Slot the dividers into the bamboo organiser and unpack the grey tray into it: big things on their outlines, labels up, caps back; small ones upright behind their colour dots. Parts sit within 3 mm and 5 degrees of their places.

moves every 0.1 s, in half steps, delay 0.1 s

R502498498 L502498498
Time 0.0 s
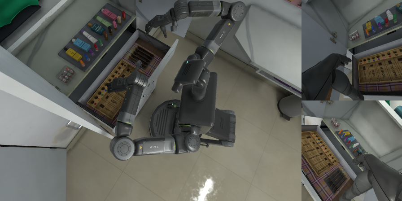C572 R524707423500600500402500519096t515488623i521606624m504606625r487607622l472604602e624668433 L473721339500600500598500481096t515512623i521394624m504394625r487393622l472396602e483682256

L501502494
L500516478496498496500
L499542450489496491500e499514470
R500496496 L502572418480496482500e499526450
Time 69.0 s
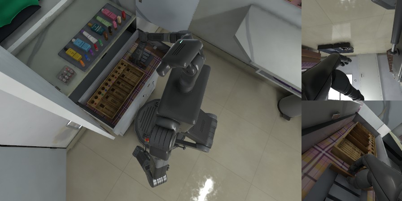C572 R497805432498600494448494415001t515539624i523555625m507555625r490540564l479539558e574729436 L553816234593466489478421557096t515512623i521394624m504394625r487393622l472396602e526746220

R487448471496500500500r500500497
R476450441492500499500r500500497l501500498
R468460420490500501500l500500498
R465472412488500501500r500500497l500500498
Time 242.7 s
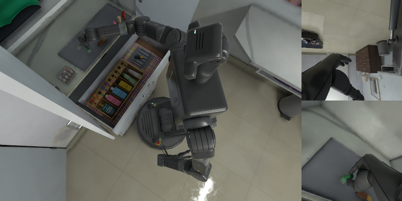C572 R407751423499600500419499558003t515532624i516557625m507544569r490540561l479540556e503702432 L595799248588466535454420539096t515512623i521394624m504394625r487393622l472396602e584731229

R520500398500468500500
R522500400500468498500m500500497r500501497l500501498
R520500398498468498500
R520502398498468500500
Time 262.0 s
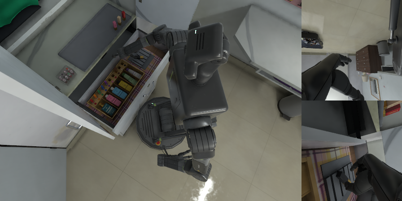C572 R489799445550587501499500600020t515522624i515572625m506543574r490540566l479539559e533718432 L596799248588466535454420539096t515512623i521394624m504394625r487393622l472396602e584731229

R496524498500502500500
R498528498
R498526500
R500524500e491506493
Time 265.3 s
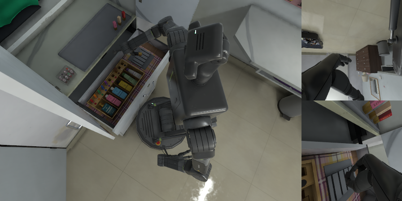C572 R485790443531595495489509599007t515531624i515561625m507545564r490542556l478541551e541710441 L596799248588466535454420539096t515512623i521394624m504394625r487393622l472396602e584731229

R483492488483484532500e536458526
R483492488485484531500e534460524
R483492488485484531500e534464518
R483492488485486531500e537472512
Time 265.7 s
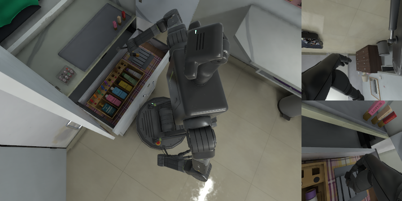C572 R481789440507598484472517594007t515531624i515561625m507545564r490542556l478541551e550700447 L596799248588466535454420539096t515512623i521394624m504394625r487393622l472396602e584731229

R483492490485486533500e539474508
R483494490485484533500
R483492490485484531500
R483494488485486531500
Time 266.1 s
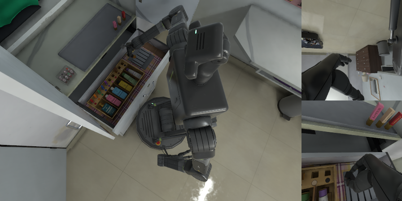C572 R477787437489596474459520589007t515531624i515561625m507545564r490542556l478541551e556696448 L596799248588466535454420539096t515512623i521394624m504394625r487393622l472396602e584731230

R483494488485486533500
R485494490485484533500
R483494490485484533500
R481496490485486531500
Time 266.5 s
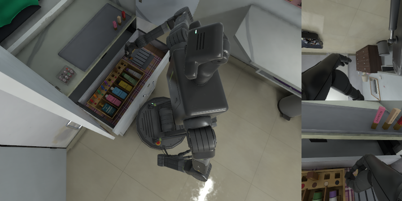C572 R472786435470586459443518580007t515531624i515561625m507545564r490542556l478541551e565697446 L596799248588466535454420539096t515512623i521394624m504394625r487393622l472396602e584731230

R481496488485484533500
R481494490485484533500
R481496490485484533500
R481498490485484533500
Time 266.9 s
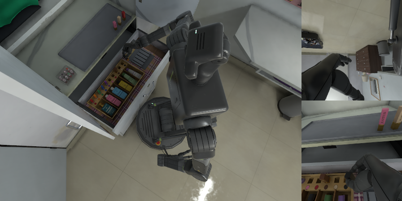C572 R468785432457572445431512571007t515531624i515561625m507545564r490542556l478541551e568701443 L596799248588466535454420539096t515512623i521394624m504394625r487393622l472396602e584731230

R481502488485486533500
R479508490485486531500
R481514490485486529500
R485518492488488521500
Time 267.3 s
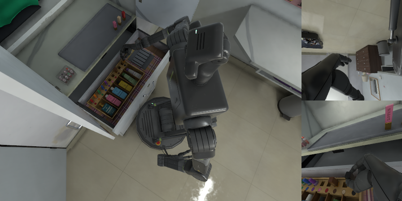C572 R464786430450556434423504563007t515531624i515561625m507545564r490542556l478541551e565706440 L596799248588466535454420539096t515512623i521394624m504394625r487393622l472396602e584731230

R491520493493494513500
R494512495497498508500
R498506498
hold
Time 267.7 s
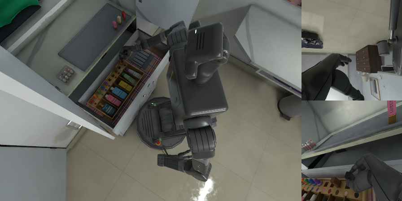C572 R463789429448548430420500560007t515531624i515561625m507545564r490542556l478541551e560713436 L595799248588466535454420539096t515512623i521394624m504394625r487393622l472396602e584731230

hold
hold
R498500498500498498500
R498500500500494498500
R498500500502494498500
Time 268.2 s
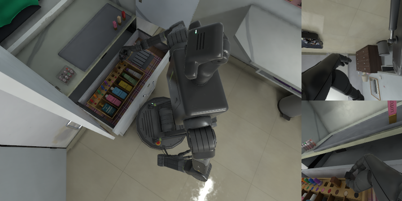C572 R463789429449548429419501559007t515531624i515561625m507545564r490542556l478541551e559713436 L596799248588466535454420539096t515512623i521394624m504394625r487393622l472396602e584731230

R498502500502494500500
R498504498
R498508500500496498500
R500514500
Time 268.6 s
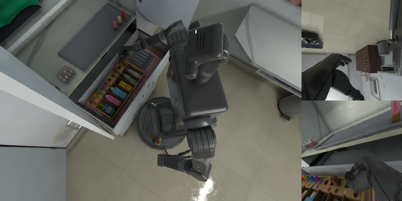C572 R463791429452549427417501555007t515531624i515561625m507545564r490542556l478541551e557712437 L596799248588466535454420539096t515512623i521394624m504394625r487393622l472396602e584731230

R498520500
R498524498
R498524498
R500514498
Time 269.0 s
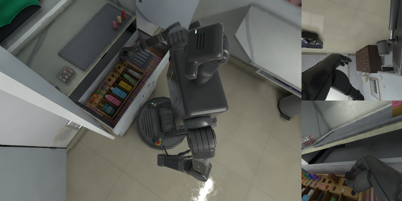C572 R463796429453549427416501555007t515531624i515561625m507545564r490542556l478541551e554716435 L595799248588466535454420539096t515512623i521394624m504394625r487393622l472396602e584731230

R498504500
R500500500502500500500
hold
hold
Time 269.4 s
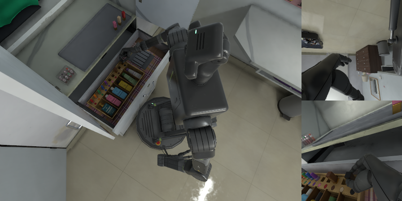C572 R463796429452550427416500555007t515531624i515561625m507545564r490542556l478541551e553716435 L596799248588466535454420539096t515512623i521394624m504394625r487393622l472396602e584731230

Rt501513496i502488496m500500499r499501500
Rt500504499i500496499m500500499r500501500
Rt500499500i500501500m500500501r500499500
Rt500499500i500501500m500500501r500499500
Rt500498500i500501500
Rt500498500i500502500
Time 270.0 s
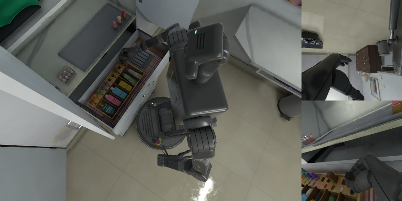C572 R463796429452550427417500555010t515529624i515563626m507545564r490542556l478542551e553716435 L596799248588466535454420539096t515512623i521394624m504394625r487393622l472396602e584731230

Rt501495500i500505500m500500501r500500501l500499501
Rt500496500i500505500m500498504r500499504
Rt500498500m500499504r500499507l500499504
Rm500499507r500499506
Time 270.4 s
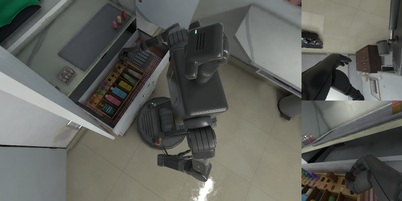C572 R463796429452550427417500555016t515525624i515568626m507543566r490541558l478541552e553716435 L596799248588466535454420539096t515512623i521394624m504394625r487393622l472396602e584731230

R498494498m499500506l501499506
R496474498m500500502r500500502
R492450497502500498500t500498500i500503500m500500502r500500502l501499504
R471430489509498495500m500500502r500500502
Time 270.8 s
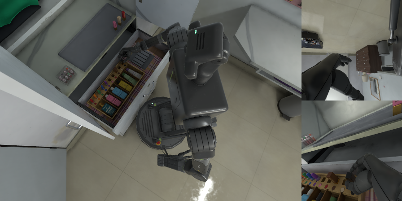C572 R463794429452550427417500555016t515525624i515569626m506543572r490540564l479539558e555715436 L595799248588466535454420539096t515512623i521394624m504394625r487393622l472396602e584731230

R446418480517496490500r500500502
R430412473523496488500
R429414471523496486500
R425420468526496484500
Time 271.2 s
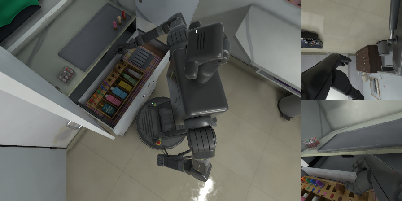C572 R454778426457560433416499554019t515523624i515571626m506543574r490540566l479539560e555703444 L596799248588466535454420539096t515512623i521394624m504394625r487393622l472396602e584731230

R421428470526496484500
R423440470526496484500
R424452472525496486500
R426458476527498487500e426478501
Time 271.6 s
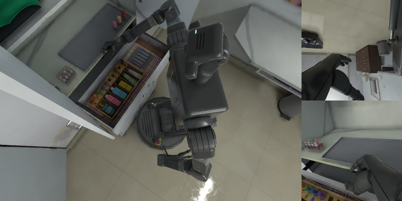C572 R436763419467577446414499550020t515523624i515572626m506543574r490540566l479539560e535686452 L595799248588466535454420539096t515512623i521394624m504394625r487393622l472396602e584731230

R420456474528498485500e437512486
R417456467528496483500e434536473
R411454463530494483500
R406452460532494481500
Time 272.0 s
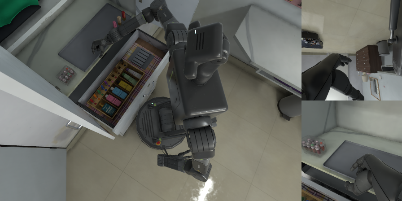C572 R420755413478590462412499548020t515523624i515572626m506543574r490540566l479539560e520692447 L596799248588466534454420539096t515512623i521394624m504394625r487393622l472396602e584731229

R401450462534496481500
R401450462534496483500
R403452462532496483500
R411454465530496483500
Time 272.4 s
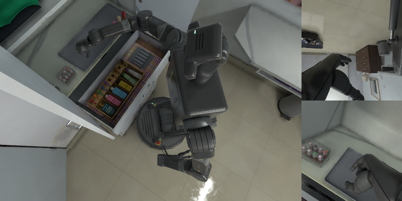C572 R403747407490598481411499545020t515523624i515572626m506543574r490540566l479539560e503698435 L595799248588466534454420539096t515512623i521394624m504394625r487393622l472396602e584731229

R431462471525496486500
R452474481519498492500
R477488492
hold
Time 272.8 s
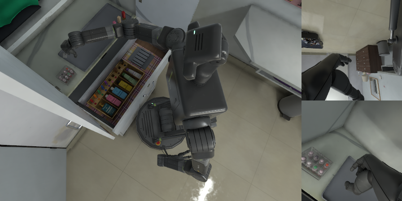C572 R388739401500600500409501542020t515523624i515572626m506543574r490540566l479539560e484695418 L595799248588466534454420539096t515512623i521394624m504394625r487393622l472396602e584731229

hold
hold
hold
hold
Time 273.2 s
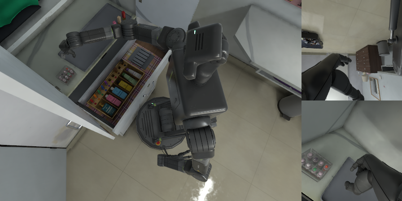C572 R388739401500600500409500542020t515523624i515572626m506543574r490540566l479539560e484695418 L595799248588466534454420539096t515512623i521394624m504394625r487393622l472396602e584731229

hold
R500498498e503518488
Re504532476
Re503538470
Re503534470
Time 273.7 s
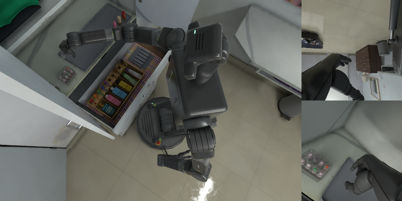C572 R388738400500600500409500542020t515523624i515572626m506543574r490540566l479539560e485700415 L595799248588466534454420539096t515512623i521394624m504394625r487393622l472396602e584731229

Re501532468
R498498500e501530466
Re501522474
R500500500
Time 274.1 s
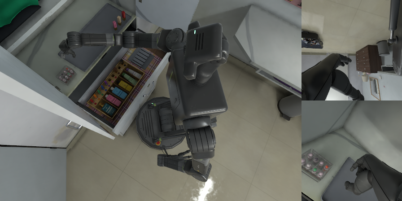C572 R388739400500600500409500542020t515523624i515572626m506543574r490540566l479539560e485706408 L595799248588466534454420539096t515512623i521394624m504394625r487393622l472396602e584731229

hold
hold
hold
B500499499
B499497491
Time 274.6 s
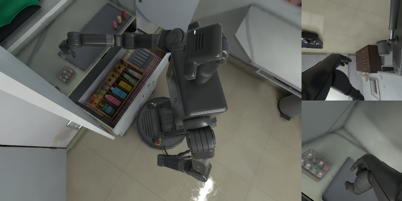C572 R388739401500600500409500542020t515523624i515572626m506543574r490540566l479539560e485707408 L595799248588466534454420539096t515512623i521394624m504394625r487393622l472396602e584731229

B496494476
B494490460
B492486448
B491484439
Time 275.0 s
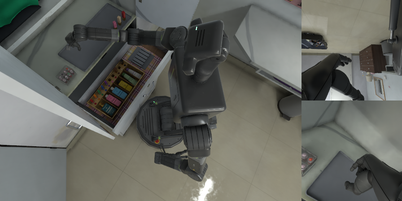C572 R397738419500600500414500550020t515523624i515572626m506543574r490540566l479539560e493707416 L590799248590466527457420543096t515512623i521394624m504394625r487393622l472396602e579731231

B489483434
B489482431
B490483433
B491485439
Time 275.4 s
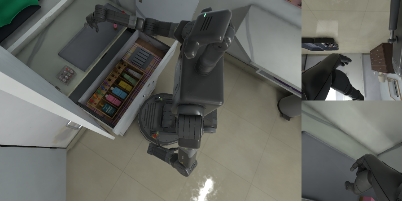C572 R428739463500600500427500569020t515523624i515572626m506543574r490540566l479539560e523707439 L577799252594466505469420552096t515512623i521394624m504394625r487393622l472396602e561731238

B492487449
B494490462
B496494476
B499498490
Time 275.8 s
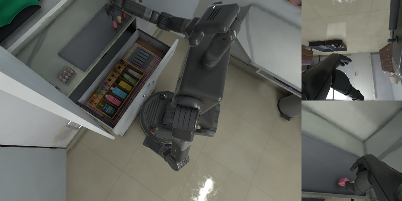C572 R449739482500600500436500577020t515523624i515572626m506543574r490540566l479539560e540707447 L571799255594466494475420555096t515512623i521394624m504394625r487393622l472396602e553731243

hold
hold
hold
hold
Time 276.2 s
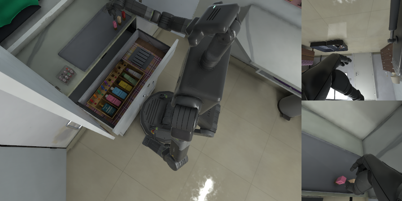C572 R449739482500600500436500577020t515523624i515572626m506543574r490540566l479539560e540707447 L570799255594466493475420555096t515512623i521394624m504394625r487393622l472396602e552731243

R502502500
R502518502
R501536506
R503542506
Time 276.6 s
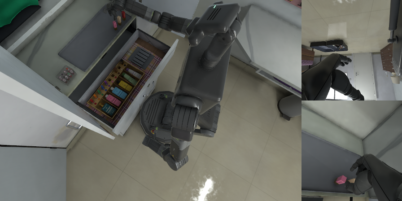C572 R449742483500600500436500577020t515523624i515572626m506543574r490540566l479539560e541708447 L570799255594466493475420555096t515512623i521394624m504394625r487393622l472396602e552731243

R504536504
R502520502
hold
hold
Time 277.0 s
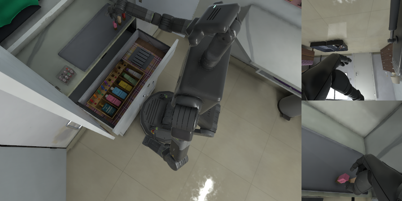C572 R450747484500600500436500577020t515523624i515572626m506543574r490540566l479539560e541709446 L570799255594466493475420555096t515512623i521394624m504394625r487393622l472396602e552731243

R498514498500502500500t500502500i500497500
R498530498500504500500t500505500i500494500
R498536498
R498528498t500504500i500494499
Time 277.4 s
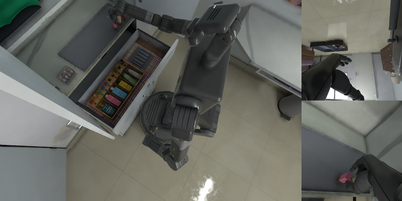C572 R449752483500600500438500578015t515526624i516568626m506543574r490540566l479539560e541710445 L570799255594466493475420555096t515512623i521394624m504394625r487393622l472396602e552731243

R500516500t500503501i500494500
Rt500503500
Rt500504500i500496500
Rt500503499
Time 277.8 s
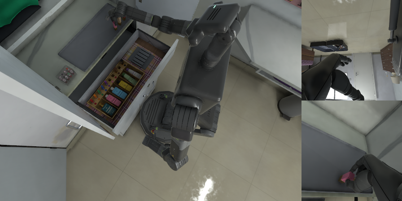C572 R449755483500600500438500578009t515529625i515562626m506543574r490540566l479539560e541711444 L570799255594466493475420555096t515512623i521394624m504394625r487393622l472396602e552731243

R498496498t500509498i501490497m500500499r500500498l500501499
R497480492t501515495i503484494m500500497r500500497l500500497
R496464479500498500500t501517494i503483493l501500497
R491470447500494500500t502518494i503483494m500500497r500500497l501500497
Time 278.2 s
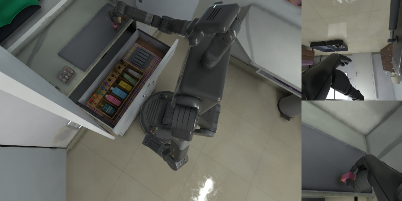C572 R449752482500600500438500578007t515530624i516560625m506543572r490540564l479539558e541711444 L570799255594466493475420555096t515512623i521394624m504394625r487393622l472396602e552731243

R489488412500490500500m500500497r500500497
R485500394500488500500m500500497r500500497l500500498
R485500394500488500500t502517495m500500497r500500497l500500498
R485500394500488500500e493518473
